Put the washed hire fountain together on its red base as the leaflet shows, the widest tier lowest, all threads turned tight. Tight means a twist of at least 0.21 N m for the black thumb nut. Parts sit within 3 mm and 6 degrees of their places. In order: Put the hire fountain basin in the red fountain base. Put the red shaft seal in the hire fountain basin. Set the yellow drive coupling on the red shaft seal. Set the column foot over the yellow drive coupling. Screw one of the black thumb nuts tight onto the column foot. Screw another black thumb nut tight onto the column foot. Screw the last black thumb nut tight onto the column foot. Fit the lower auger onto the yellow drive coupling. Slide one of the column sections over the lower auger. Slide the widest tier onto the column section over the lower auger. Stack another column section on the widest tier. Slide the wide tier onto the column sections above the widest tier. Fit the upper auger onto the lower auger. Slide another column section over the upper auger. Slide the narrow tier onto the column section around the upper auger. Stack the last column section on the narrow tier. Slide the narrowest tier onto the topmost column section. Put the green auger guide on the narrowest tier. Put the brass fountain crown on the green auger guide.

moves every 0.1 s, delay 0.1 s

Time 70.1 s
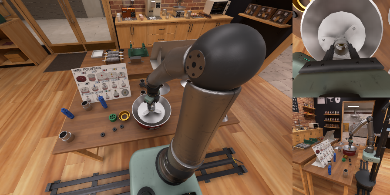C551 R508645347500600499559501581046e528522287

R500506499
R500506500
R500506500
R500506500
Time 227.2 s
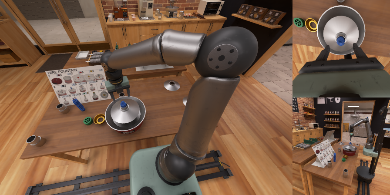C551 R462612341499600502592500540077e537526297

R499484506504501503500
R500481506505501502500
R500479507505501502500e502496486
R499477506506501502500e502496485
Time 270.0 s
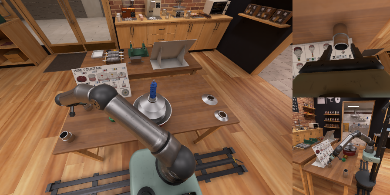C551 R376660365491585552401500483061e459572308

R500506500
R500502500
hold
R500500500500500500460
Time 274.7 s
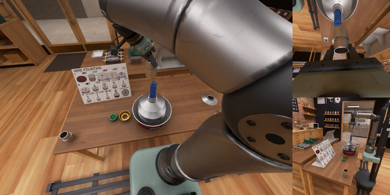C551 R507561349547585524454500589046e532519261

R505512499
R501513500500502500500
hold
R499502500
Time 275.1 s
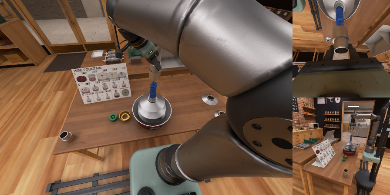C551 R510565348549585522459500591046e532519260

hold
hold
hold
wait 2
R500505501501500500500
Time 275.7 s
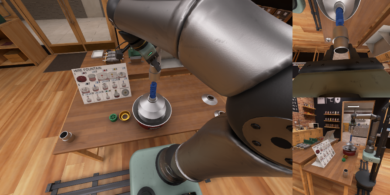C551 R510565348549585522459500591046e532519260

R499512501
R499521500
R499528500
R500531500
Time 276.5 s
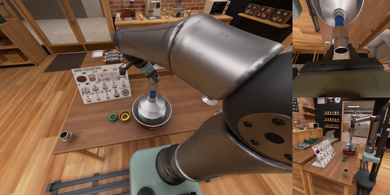C551 R510585348549584523459499591046e532519261

R499530500
R499524500
R500518500
R500514500
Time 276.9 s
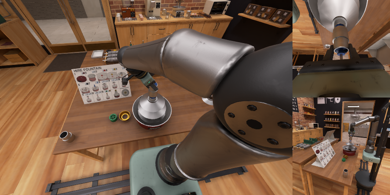C551 R510598348549584522459499591046e530519264

R500512500
R500511500
R500511499
R500511500
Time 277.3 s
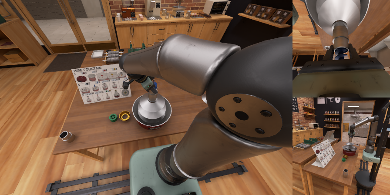C551 R510604348549584522459499591046e529519266

R500509500
R500505500
hold
hold
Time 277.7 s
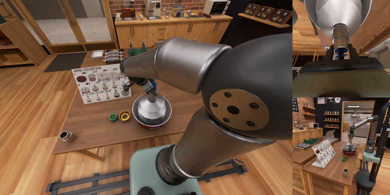C551 R510607348549584522459499591046e528519267

R500501500500500500516
hold
hold
hold
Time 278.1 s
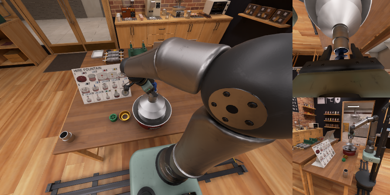C551 R510608348549584522459500591062e528519268

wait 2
R500491500
R500481500
R500472499
R500465500
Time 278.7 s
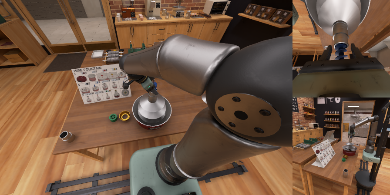C551 R510602348549585522459499591062e529519266

R500462500
R500462500
R502466501
R506472502500501500500
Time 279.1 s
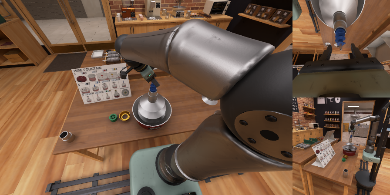C551 R510585348548585523459499591062e531519262

R515488505
R525504508500501500503
R536516511500501500500
R542523513500501500500
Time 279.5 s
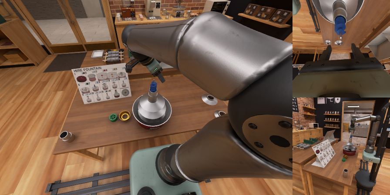C551 R518582351548585522460499592065e533519260

R545526514
R546526514500501500500
R546526514
R545526514501501500503
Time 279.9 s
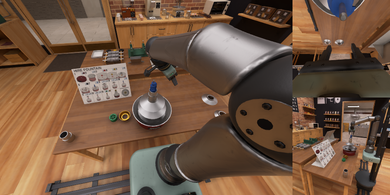C551 R538594357549585520461500592065e533519261

R545526514
R545526514500501499500
R545526514500502499500
R545526514
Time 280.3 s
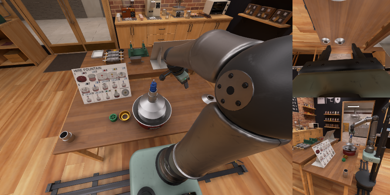C551 R558605363549585520463500593068e532519267

R546526514500501500500
R546526515500501500503
R545526515
R545526514501501500500e499509538
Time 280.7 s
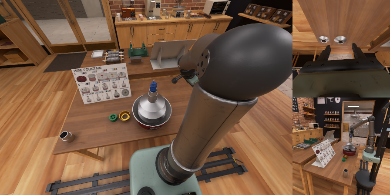C551 R579617369550585518465500594071e531521281

R546526515
R545526515500501500500
R546526514
R545526515500501500503
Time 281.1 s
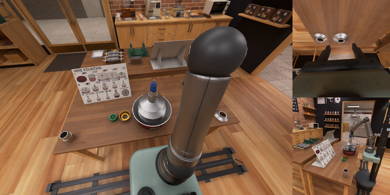C551 R599629375550585518467500594071e533526298

R545526515
R545526515501501499500
R545526515
R545527515500501500500
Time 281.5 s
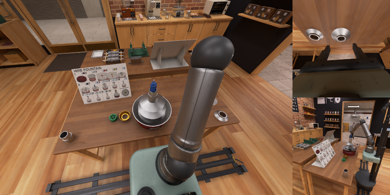C551 R619640382550585517468500595074e542535314

R546527515500501500500
R544526515501501500503
R540524513501501500500
R534522511500501500500
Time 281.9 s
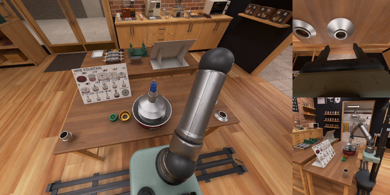C551 R638652388551585516470500595077e557547324

R520524508
R508527504
R502523502
R500516501
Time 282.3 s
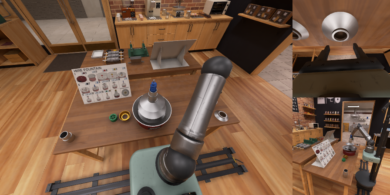C551 R646663390551585515470500596077e566557330

R499508500
hold
R500500500500501500500
hold
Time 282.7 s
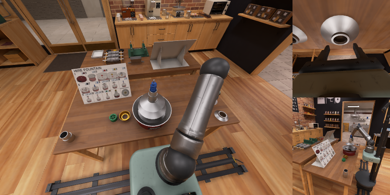C551 R646666390551585516470500596077e566559332

hold
hold
hold
R501506499500500500497
R501512499500500500497
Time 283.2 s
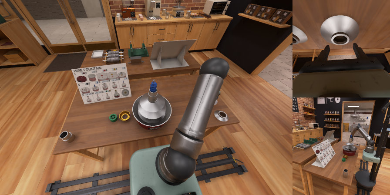C551 R646666390551585515471500596077e566559332

R501514500
R501511500
R500506500
R500502500
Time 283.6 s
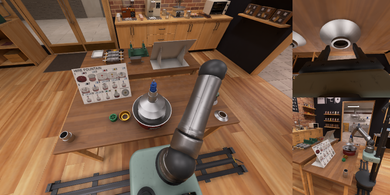C551 R647671390551585515471500596074e567562334

hold
R500500500500500500460
R500500500500500500460
R500500500500500500460
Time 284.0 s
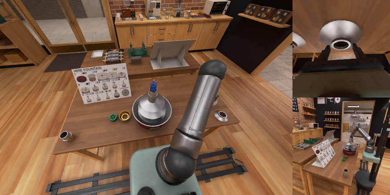C551 R647672390551585515471500596061e567563334

R500500500500500500490
R500500500500500500490
R500500500500500500490
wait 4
R500492500
R499482500
R495473498
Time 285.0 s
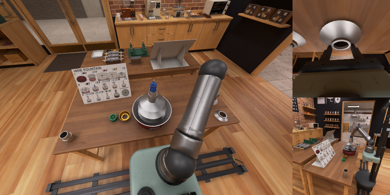C551 R647669390551585515471500596061e567562334

R489468496e486478488
R477466493
R468465490
R464464489
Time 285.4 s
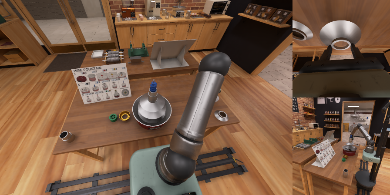C551 R639655388551585515471500596061e561552328

R463464489500500500500
R462464488
R462464488
R462464488
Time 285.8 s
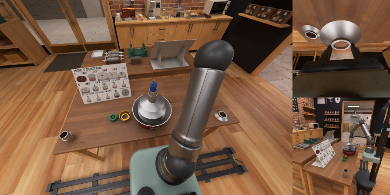C551 R623640383551585516471500596061e548539318

R463464489
R463463489
R463463489
R462464488
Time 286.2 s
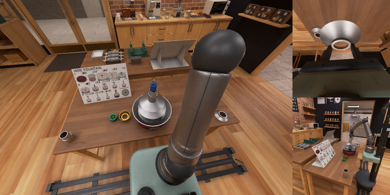C551 R607624378551585516471500596061e538529304

R462464489
R462463489
R462463489
R462464489
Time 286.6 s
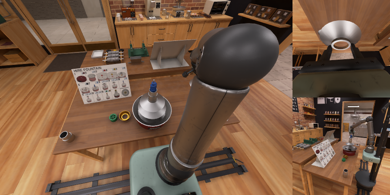C551 R590608373551585516471500596061e533522287

R462464489
R463463489
R462463489
R462464489
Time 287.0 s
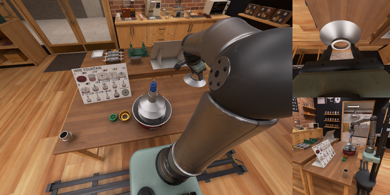C551 R574592367551585516471500596061e533520273

R461464489
R459467488
R456471487
R454476487
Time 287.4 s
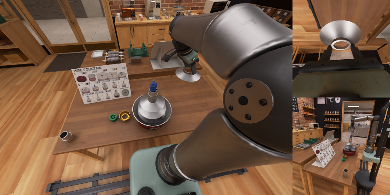C551 R556578362551585516471500596061e533519264

R452480486
R450485486
R449489485
R449493485
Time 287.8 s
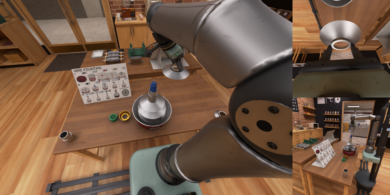C551 R535570356551585516471500596061e533519260

R451496486
R457497488
R466499490
R477505493
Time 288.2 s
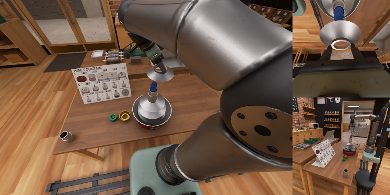C551 R516568350551585516471500596061e531519262

R486512496
R494514498
R499512499
R500507500
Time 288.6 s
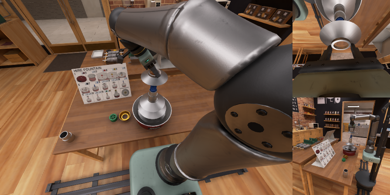C551 R510573348551585515471500596061e530519263

R500502500
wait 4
R500500500
hold
hold
hold
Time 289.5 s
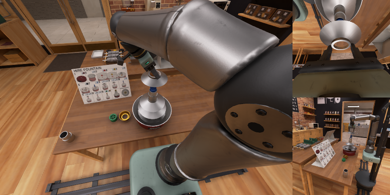C551 R510574348551585515471500596061e530519263

R499505501
R499511501499500500500
R499519501
R500525500
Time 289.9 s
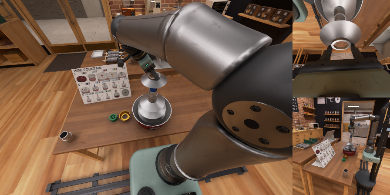C551 R510578348551585515471501596061e530519264

R500529500
R500530500
R500529500
R500527499
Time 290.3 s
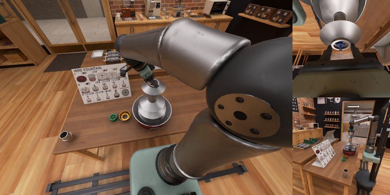C551 R510591348551585515471501596061e529519266

R500522500
R500516500
R500512500
R499511500
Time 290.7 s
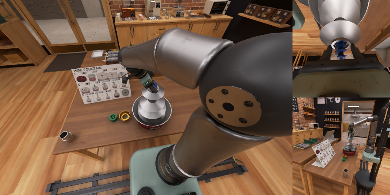C551 R510600348551585515471501596061e527519268

R499511500
R500510500
R500510500
R500511500
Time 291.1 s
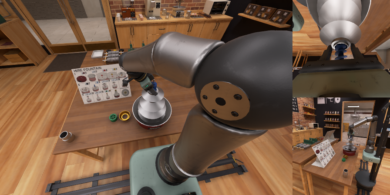C551 R510605348551585515471501596061e526520270

R500510499
R500508499
R500505500
hold
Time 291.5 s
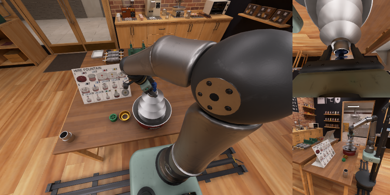C551 R510609348551585515471501596062e526520271

hold
R500501500499500500515
hold
R500501500500500500500
hold
